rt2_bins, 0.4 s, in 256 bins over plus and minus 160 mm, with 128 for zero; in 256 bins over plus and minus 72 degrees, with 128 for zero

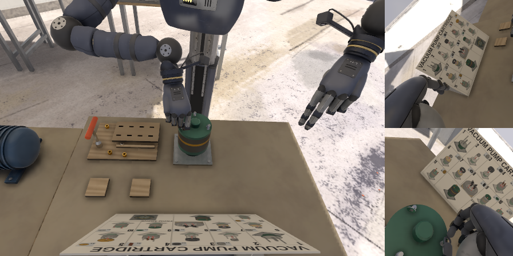R 430 38 996, 0 0 -100, 87 50 0, 3, tips 18 33 107, 19 58 108, 6 44 64, -10 42 58, -22 41 52. L 422 370 1150, 0 0 -100, -91 42 0, 96, tips 15 12 123, 23 -105 125, 7 -106 126, -10 -40 66, -21 -39 60. Base. Camera 864 145 1490, -65 -11 -75, -23 97 6

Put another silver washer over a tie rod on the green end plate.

0 129 128 126 128 128 128 255 128 128 128 128 128 128 128 128 128 128 128 128 128 128 128 128 128 128 128 128 128 0 128 128 128 128 128 128 128 128 128 128 128 128 128 128 128 128 128 128
